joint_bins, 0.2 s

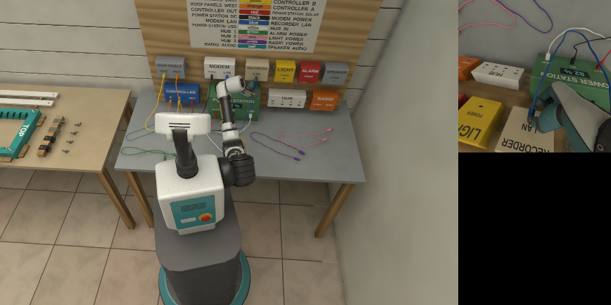R joints 45 6 80 -25 -82 -140, 644 -420 1094, 69 -72 -5, 3 10 -99, 2, tips 14 33 125, 16 56 126, 7 45 64, -10 43 56, -22 42 51. Torso joints 373. Base. Camera -564 -7 2168, 59 -14 -80, -21 -98 1

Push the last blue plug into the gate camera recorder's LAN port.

131 128 123 129 128 128 0 128 128 128 128 128 128 128 128 128 128 128 128 128 128 128 128 128 128 128
